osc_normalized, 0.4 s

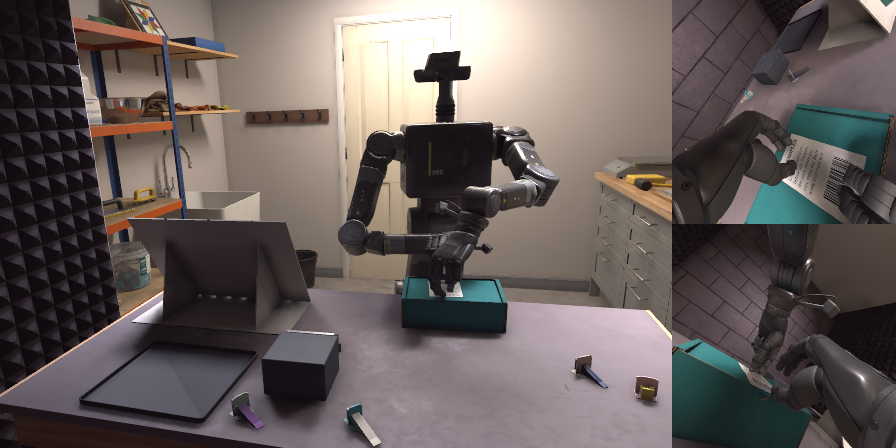R 478 -113 1004, 81 -36 -47, 43 -19 88, 21, tips 15 27 125, 24 64 125, 6 63 125, -10 40 66, -21 39 60. L 585 -134 990, 1 -1 -100, -62 78 -1, 22, tips 16 -28 124, 24 -65 125, 6 -65 126, -10 -40 66, -22 -39 59. Base. Camera 1608 -384 1414, -97 0 -24, 1 100 -4

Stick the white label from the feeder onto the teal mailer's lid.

[-0.176, 0.037, 0.055, 0.000, 0.000, 0.000, 0.61, 0.000, 0.006, 0.000, 0.000, 0.000, 0.000, 0.000, 0.000, 0.000, 0.000, 0.000, 0.000, 0.000, 0.000, 0.000, 0.001, -0.004, 0.051, 0.000, 0.000, 0.000, 0.48, 0.000, 0.000, 0.000, 0.000, 0.000, 0.000, 0.000, 0.000, 0.000, 0.000, 0.000, 0.000, 0.000, 0.000, 0.000, 0.000, 0.000, 0.000]
